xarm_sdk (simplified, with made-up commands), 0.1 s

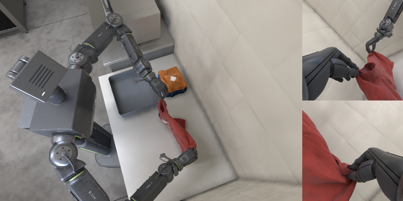R 618 -170 262, 53 33 -78, 66 42 63, 0, tips 11 34 105, 18 42 105, 1 41 106, -10 38 102, -23 40 92. L 463 96 378, 33 -38 -87, -56 66 -50, 0, tips 14 -38 105, 19 -45 106, 2 -39 106, -10 -38 102, -23 -40 91. Base. Camera 441 -277 1208, -4 40 -92, 100 -1 -5
right.set_servo_cartesian([617.8, -169.8, 262.2, 141.2, 0.1, 122.4])
right.set_gripper_position(0)
right.move_thumb(10.8, 33.7, 105.0)
right.move_index(17.8, 41.6, 105.3)
right.move_middle(1.4, 40.9, 106.4)
right.move_ring(-10.1, 37.9, 102.5)
right.move_little(-22.7, 39.9, 91.9)
left.set_servo_cartesian([462.9, 96.0, 378.0, -150.1, 0.1, -139.3])
left.set_gripper_position(0)
left.move_thumb(13.6, -38.3, 105.0)
left.move_index(19.3, -44.9, 106.3)
left.move_middle(2.0, -38.7, 105.6)
left.move_ring(-10.3, -38.1, 102.2)
left.move_little(-23.5, -39.8, 91.3)
base.move(0.0, 0.0, 0.0)

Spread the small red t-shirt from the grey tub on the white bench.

right.set_servo_cartesian([611.9, -173.8, 255.3, 141.8, 0.1, 122.4])
right.move_thumb(15.1, 59.4, 93.0)
right.move_index(15.8, 26.5, 98.2)
right.move_middle(3.9, 32.3, 101.6)
right.move_ring(-10.1, 38.6, 102.4)
right.move_little(-23.1, 40.2, 91.9)
left.set_servo_cartesian([456.0, 91.9, 371.4, -150.1, 0.0, -140.0])
left.move_thumb(15.9, -63.6, 93.1)
left.move_index(16.5, -27.7, 98.6)
left.move_middle(3.8, -31.8, 101.6)
left.move_ring(-10.3, -37.6, 102.2)
left.move_little(-23.4, -40.6, 91.3)
base.move(0.0, -0.1, 0.0)
